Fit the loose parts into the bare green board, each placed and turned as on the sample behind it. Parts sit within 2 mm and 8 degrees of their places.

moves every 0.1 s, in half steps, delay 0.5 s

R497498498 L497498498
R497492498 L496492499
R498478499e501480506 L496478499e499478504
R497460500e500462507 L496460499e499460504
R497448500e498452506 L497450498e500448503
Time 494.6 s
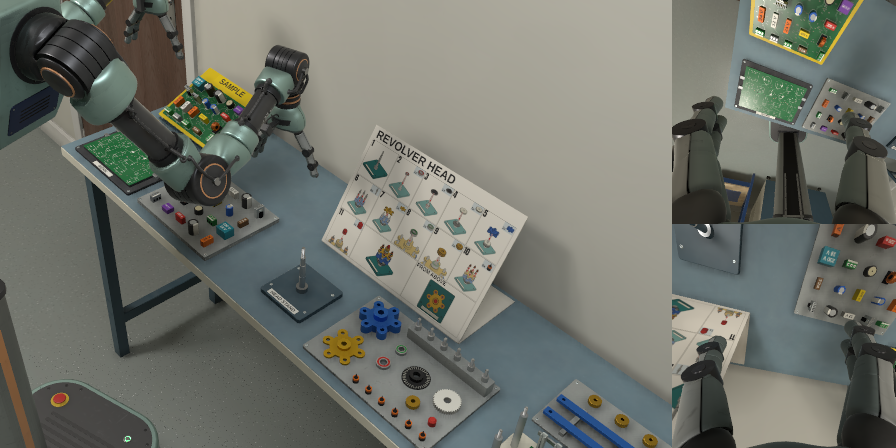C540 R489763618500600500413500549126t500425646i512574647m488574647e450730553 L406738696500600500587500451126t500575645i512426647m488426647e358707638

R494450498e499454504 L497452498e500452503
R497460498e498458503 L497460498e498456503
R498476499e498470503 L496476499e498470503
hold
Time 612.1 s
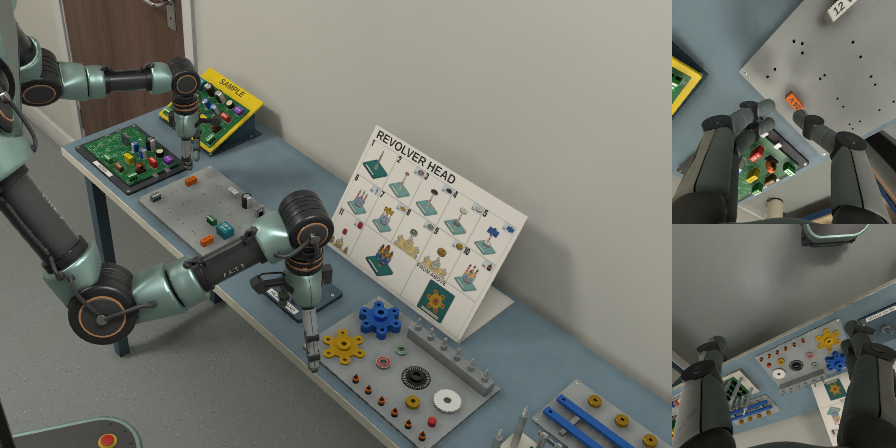C540 R502751481500600500470500595126t500425646i512574647m488574647e430718459 L435796656502600502508502400019t500519645i512482647m488483647e365724620

L574500443501460498500
L546506464501474498500
L523508482500486497500
L505508494
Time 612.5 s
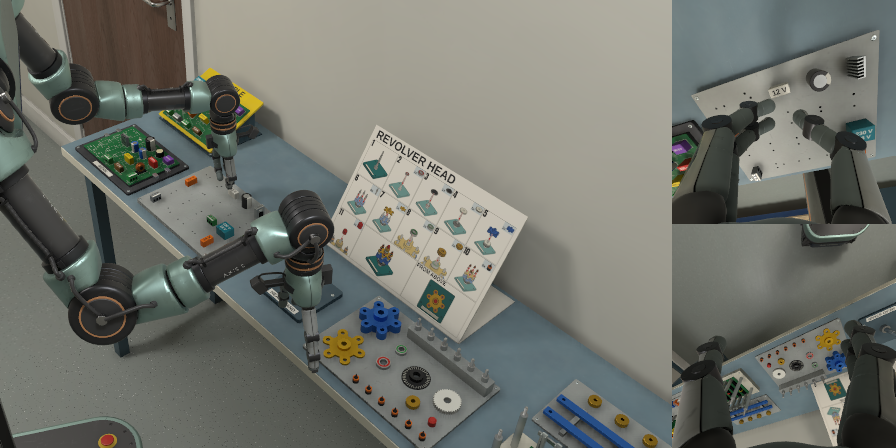C540 R502751481500600500470500595126t500425646i512574647m488574647e430718459 L456796640502600503543502410019t500519645i512482647m488483647e382723609

L498504499
hold
L497498500
hold
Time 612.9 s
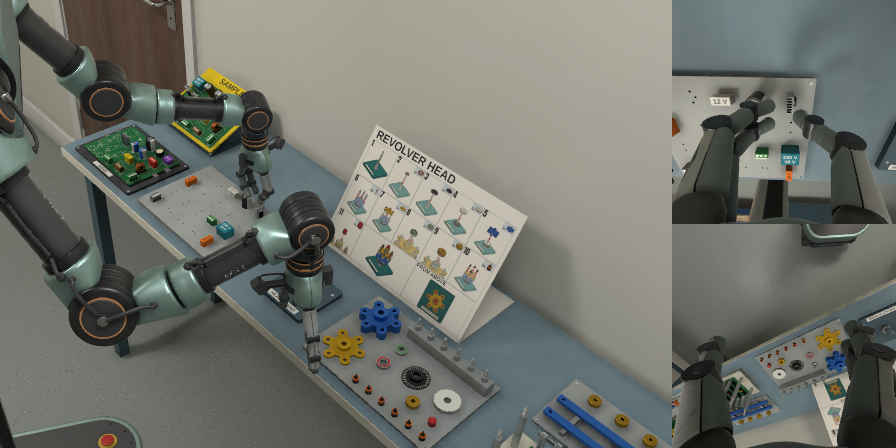C540 R502751480500600500470500595126t500425646i512574647m488574647e430718459 L473797628501600505567503426019t500519645i512482647m488483647e399715603

hold
hold
L496498502
L495498504
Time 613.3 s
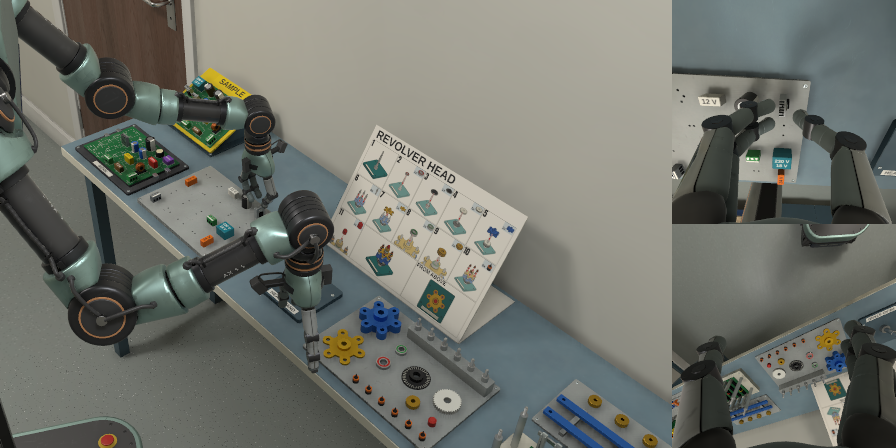C540 R502751480500600500470500595126t500425646i512574647m488574647e430718459 L474798627502600504568502427019t500519645i512482647m488483647e400714603

hold
hold
hold
L497508500
L497518500499500502500
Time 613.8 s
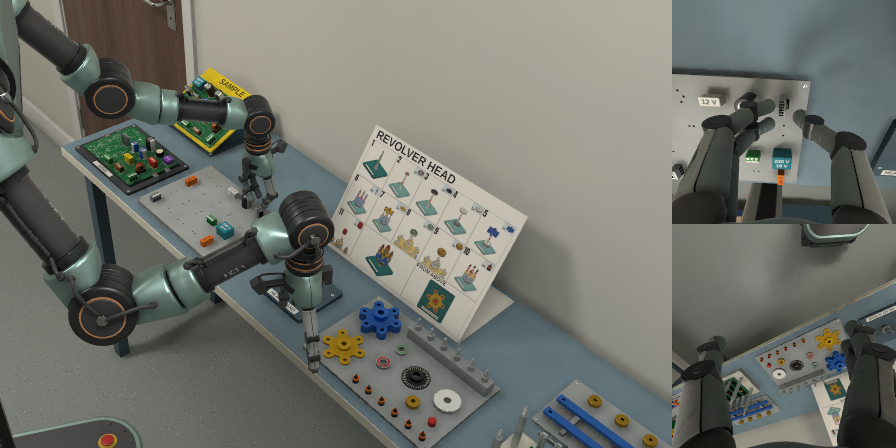C540 R502751480500600500470500595126t500425646i512574647m488574647e430718459 L474798627502600504568502427019t500519645i512482647m488483647e400714603

L497524500
L497524500t500496500i500504500m500505500
L496518499t500495500i500505500m500506500
L496508499t500495500i500505500
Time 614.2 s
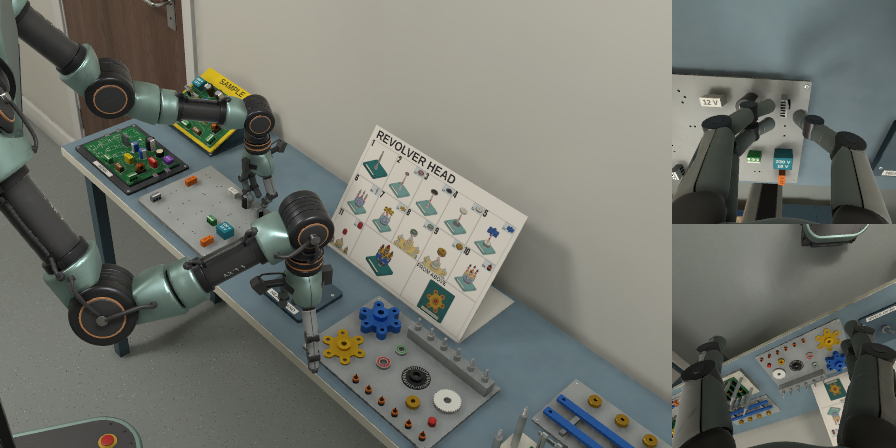C540 R502751480500600500470500595126t500425646i512574647m488574647e430718459 L474798628502600504568502427019t500519645i512482647m488483647e400714603

L497502500t500495500i500505500m500506500
Lt500495500i500505500m500506500
Lt500499500i500501500m500501500
Lt500497498i500502499m500503498
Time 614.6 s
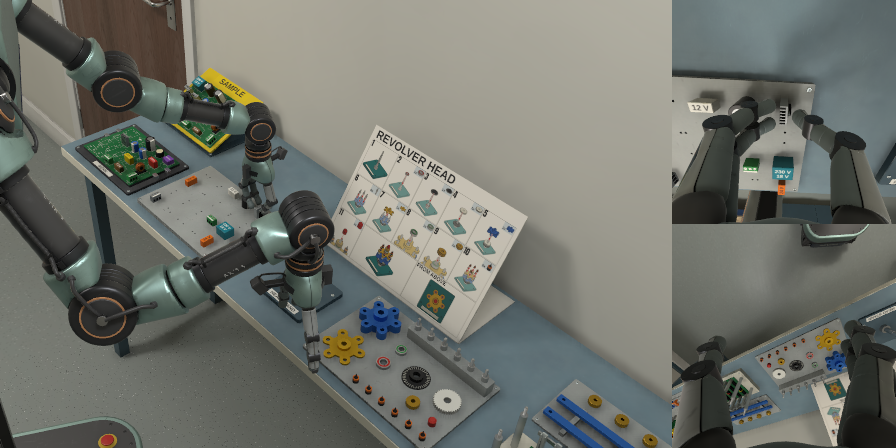C540 R502751480500600500470500595126t500425646i512574647m488574647e430718459 L474804628501600504568502427015t500517645i512484647m488484647e404711604

L496498499t500494497i500504498m500504497
L496490499
L494480501t500494498i500505498m500505498
L487460508500504500500t500493497m500506498
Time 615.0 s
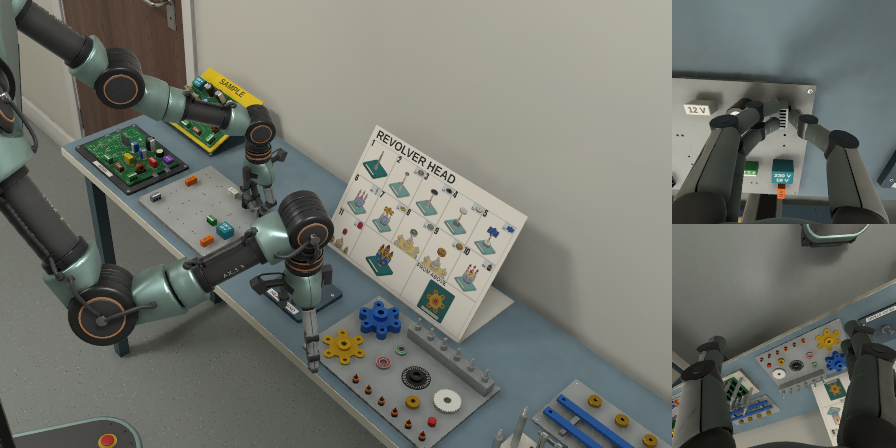C540 R502751480500600500470500595126t500425646i512574647m488574647e430718459 L474804628501600504568502427007t500513646i512488647m488489648e405709605

L475442517500510500500t500492497i500506498
L449442535498520499500m500507498
L426454553498532499500
L404474573498542499500
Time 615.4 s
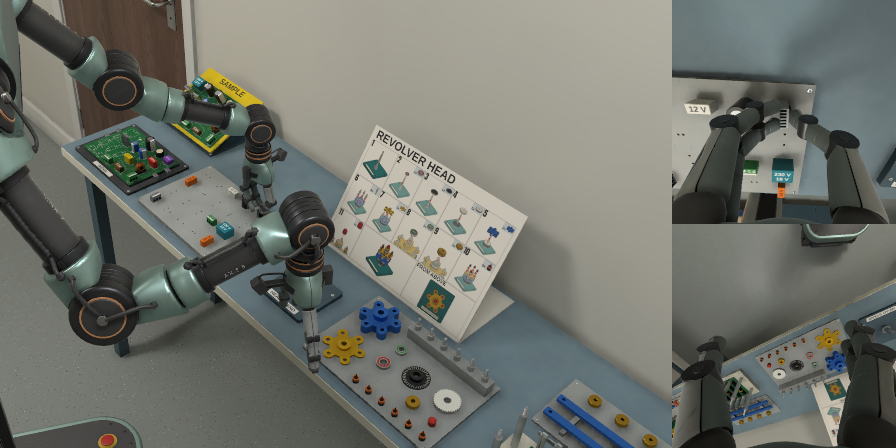C540 R502751481500600500470500595126t500425646i512574647m488574647e430718459 L474803628501600504568502427005t500512645i512489646m488490646e403711604

L396490580497548500500
L390498585497550500500
L388498584497550500500
L387498586499550502500
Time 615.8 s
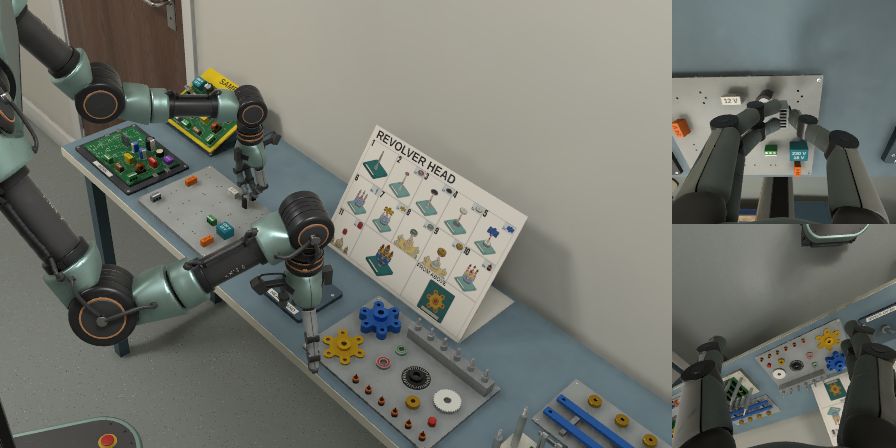C540 R502751480500600500470500595126t500425646i512574647m488574647e430718459 L467794632502600503561501421005t500512645i512489646m488490647e394718604

L389498582499550502500
L389500582497550500500
L392500582497550500500
L391498584499550502500
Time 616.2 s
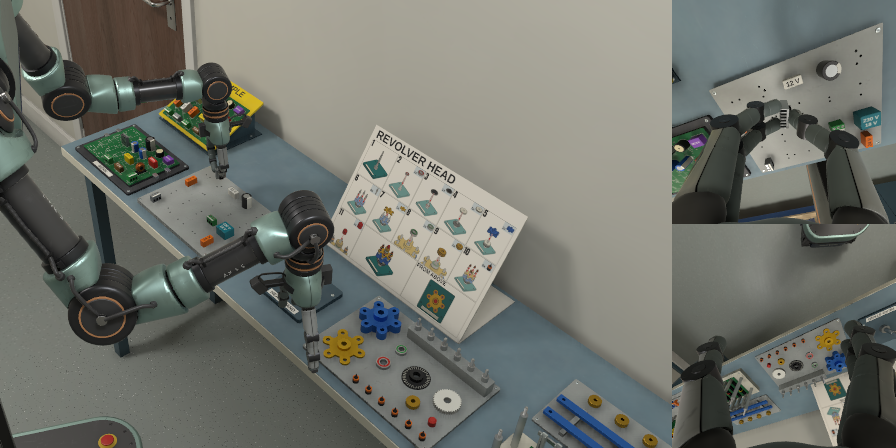C540 R502751481500600500470500595126t500425646i512574647m488574647e430718459 L446791649503600501531500405005t500512645i512489646m488490647e374724615

L388498584499550502500
L392498579499550502500
L389498582499552502500
L391498581499550502500
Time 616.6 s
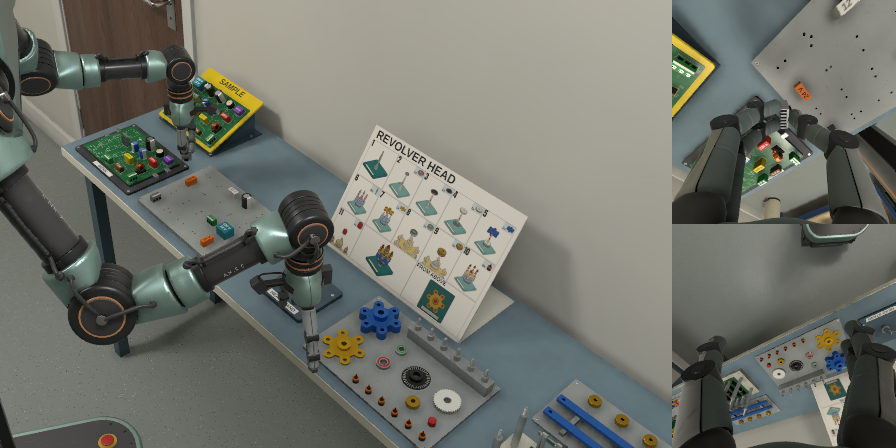C540 R502751481500600500470500595126t500425646i512574647m488574647e430718459 L424792666503600499496499400005t500512645i512489646m488490647e354720630

L395500579499548502500
L403508570499544502500
L424518556500536500500
L448530536502524501500
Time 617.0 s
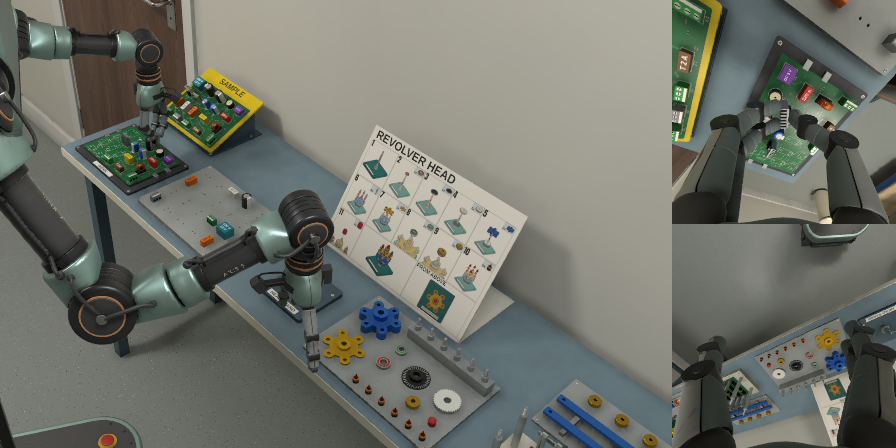C540 R502751481500600500470500595126t500425646i512574647m488574647e430718459 L401792683501600497460498408005t500512645i512489646m488490647e338709643

L473536517502514501500
L490530503
L497518498
hold
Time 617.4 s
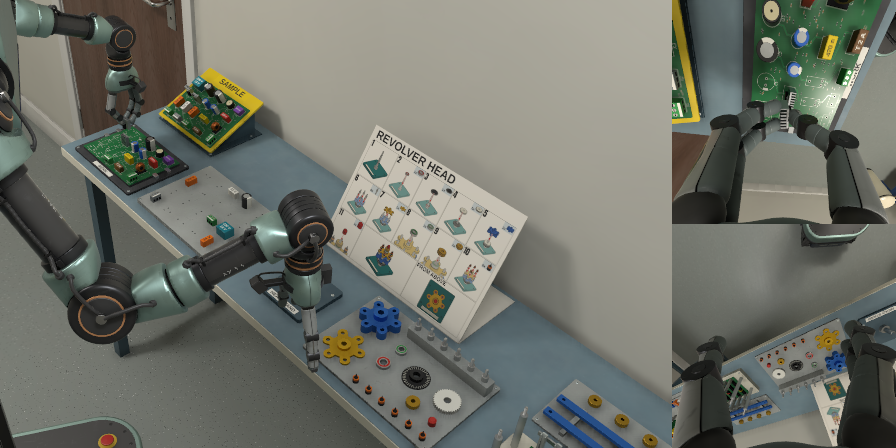C540 R502751481500600500470500595126t500425646i512574647m488574647e430718459 L379794700499600496431496427005t500512645i512489646m488490647e331698651

L500500497
hold
hold
hold
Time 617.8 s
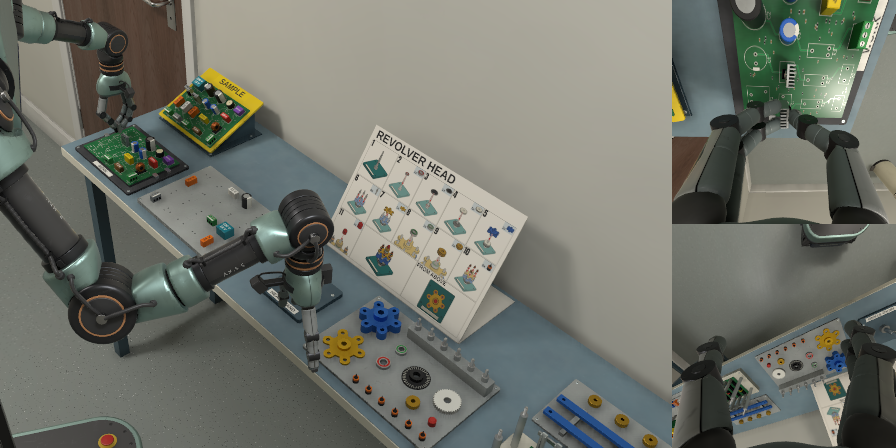C540 R502751481500600500470500595126t500425646i512574647m488574647e430718459 L375800703498600496427496432005t500512645i512489646m488490647e335702649

hold
hold
L501496496
hold
L500498497
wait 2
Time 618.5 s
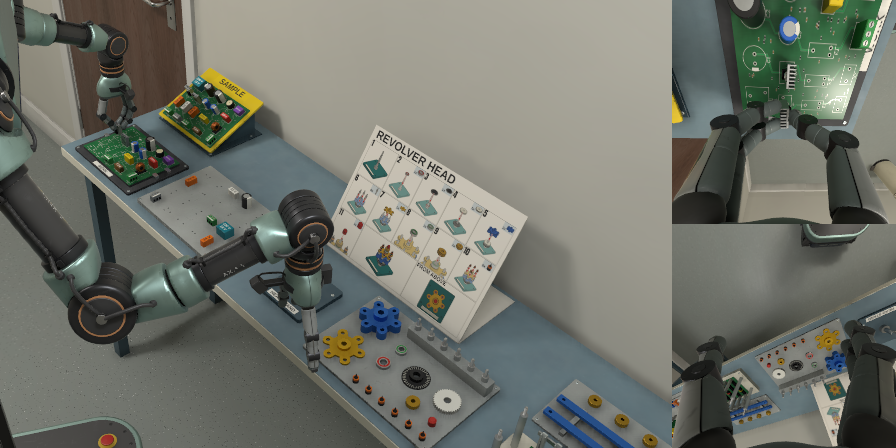C540 R502751481500600500470500595126t500425646i512574647m488574647e430718459 L376800703498600497427496432005t500512645i512489646m488490647e336702649

L498504499500504500500
L500510497500506500500
L501510496
L501506498
hold
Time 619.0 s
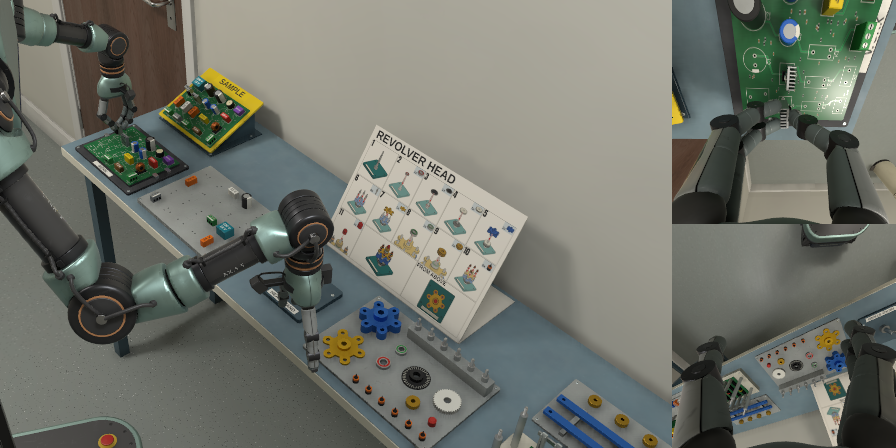C540 R502751481500600500470500595126t500425646i512574647m488574647e430718459 L376800702498600497427496432005t500512645i512489646m488490647e336703648

L499500502
L497500500
L496500499
L495500496
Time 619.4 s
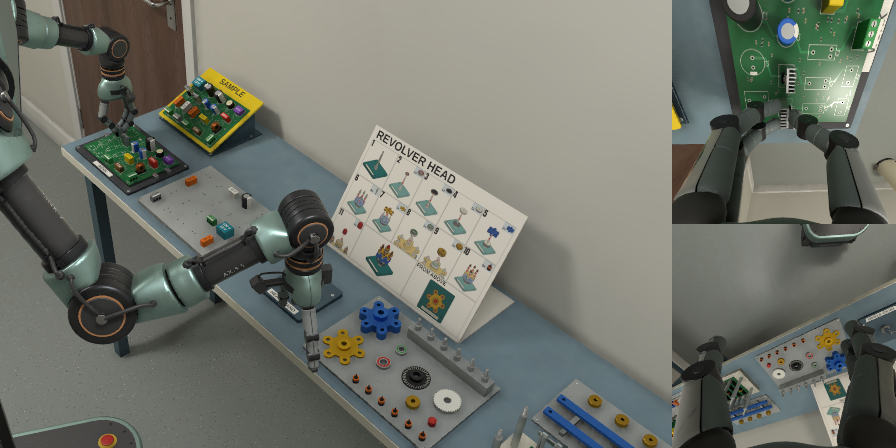C540 R502751481500600500470500595126t500425646i512574647m488574647e430718459 L376802702498600497425496434005t500512645i512489646m488490647e337704648

L494500495
L496502495
L500504497
L501502498
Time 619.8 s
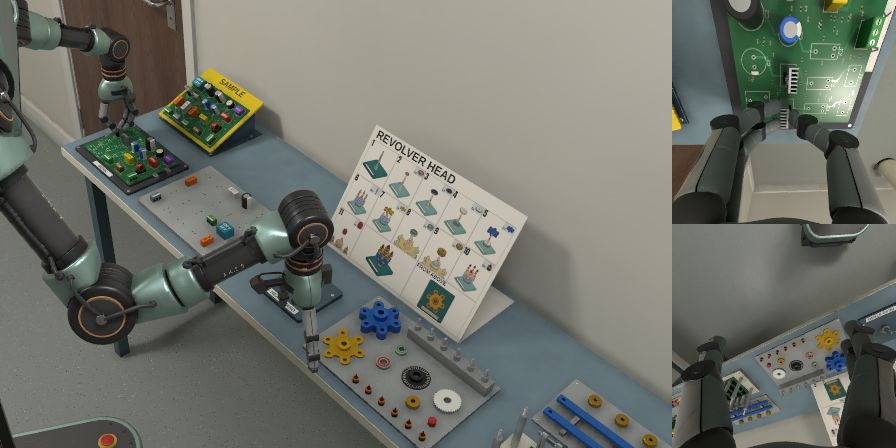C540 R502751481500600500470500595126t500425646i512574647m488574647e430718459 L376803703498600497425496434005t500512645i512489646m488490647e338704648

hold
L498498499
hold
hold
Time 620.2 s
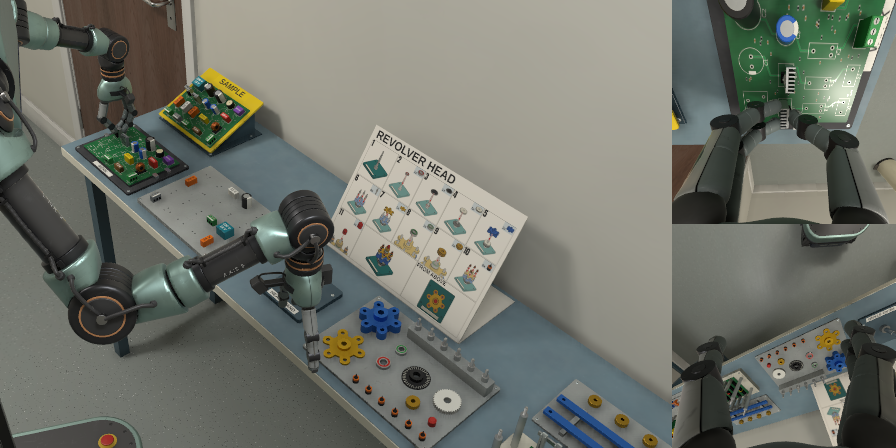C540 R502751481500600500470500595126t500425646i512574647m488574647e430718459 L376803702498600497425496434005t500512645i512489646m488490647e338704648

Lt500494497i500505498m500505498
Lt500498499i500502499m500502499
Lt500501500i500499500m500499500
Lt500502500i500498500m500498500
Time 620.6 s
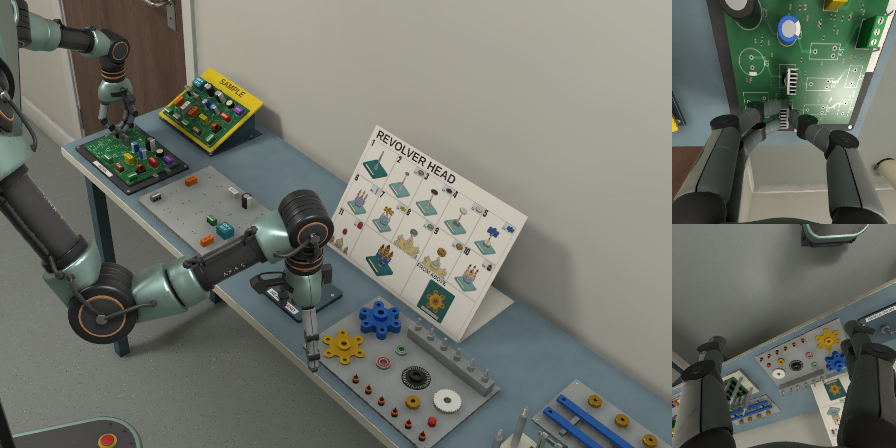C540 R502751481500600500470500595126t500425646i512574647m488574647e430718459 L376804702498600497425496434005t500512645i512489646m488490647e339705647

Lt500503500i500496500m500496500
Lt500503500
hold
Lm500498500
hold
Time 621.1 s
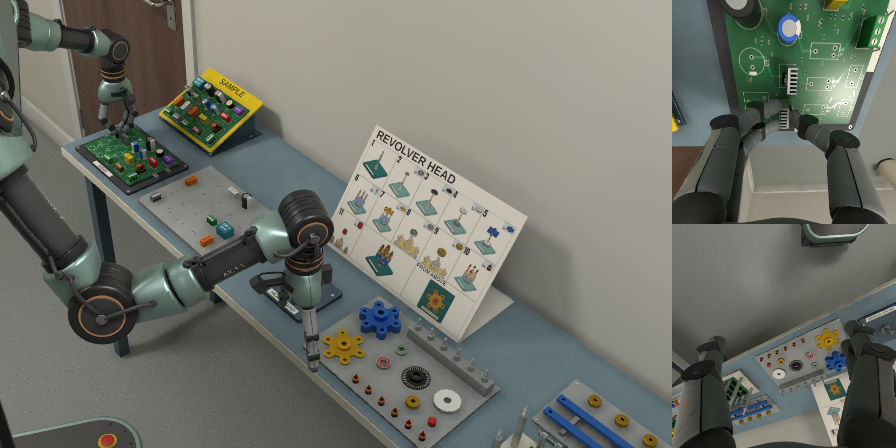C540 R502751481500600500470500595126t500425646i512574647m488574647e430718459 L376804703498600497425496434006t500513645i512489646m488489647e339705647

L498490499
L500480497t500502500i500498500m500498500
L502466494
L509456484t500503500i500497500m500497500
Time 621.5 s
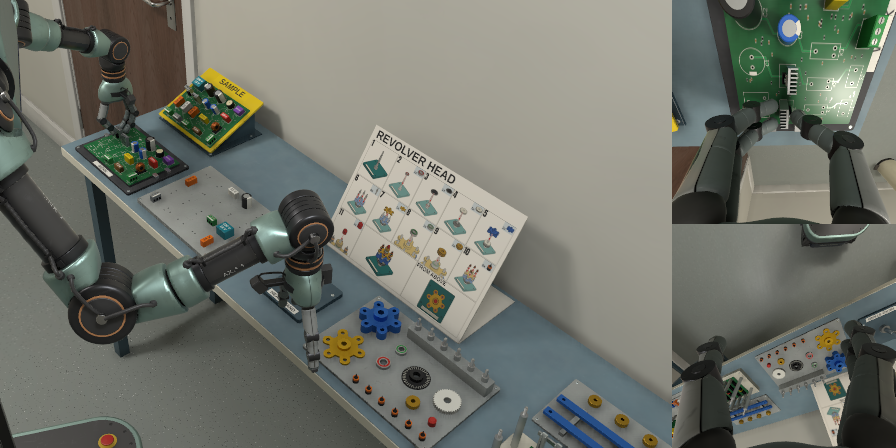C540 R502751481500600500470500595126t500425646i512574647m488574647e430718459 L376804703498600497425496434014t500516645i512485646m488486647e339705647

L526466462
L545480439501500498500t500502500i500497500m500497500
L566494417i500498500
L580496402501500498500t500501500
L588498394502498497500
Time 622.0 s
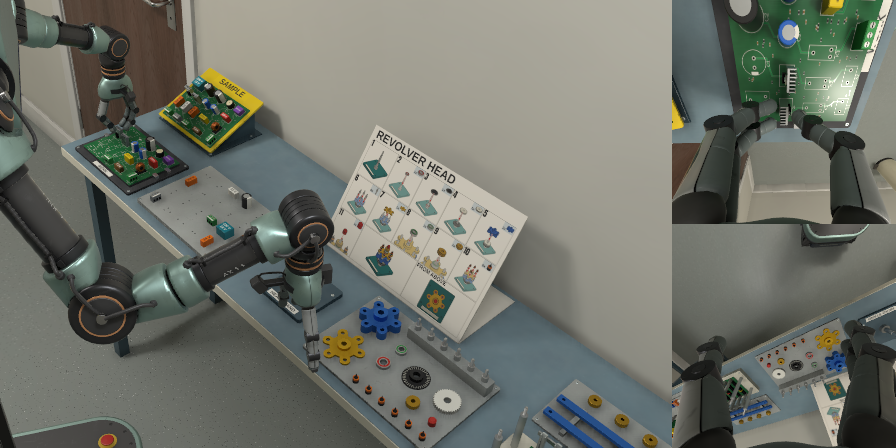C540 R502751481500600500470500595126t500425646i512574647m488574647e430718459 L377800702498600497425496434016t500518645i512484647m488484647e336703648

L587498395
L587498393502498497500
L586498394
L586498394501500498500
